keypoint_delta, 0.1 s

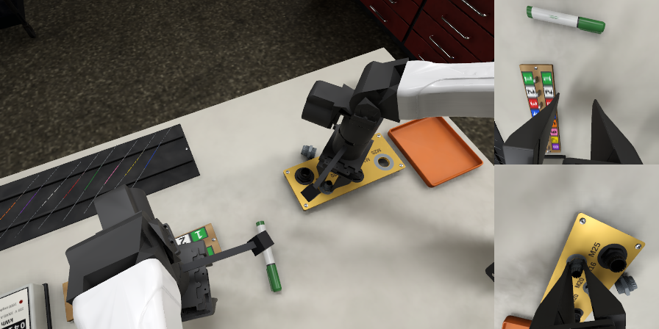R 153 579 259, 0 100 0, -85 0 52, 19. L -72 511 62, 1 100 1, 20 0 -98, 51. Camera 612, -2 88 47, 100 3 0

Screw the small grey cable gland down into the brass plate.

R500500501486500497514500499 L500500500
